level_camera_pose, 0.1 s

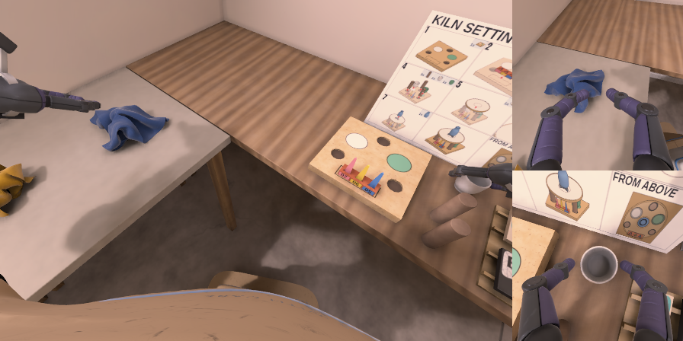R 526 437 271, 22 84 50, 91 0 -41, 69, tips 0 -43 146, 0 43 147. L -357 288 369, 26 67 70, 94 0 -35, 25, tips 0 21 146, 0 -21 146. Base. Camera 480, 0 83 56, 100 0 0
R631609318522584550591500459069t500500500i500500500 L411572342526567570594500465025t500500500i500500500 B500500500

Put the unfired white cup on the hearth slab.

R632609318522584550591500459063t500505500i500495500 L411572342526567570594500465026
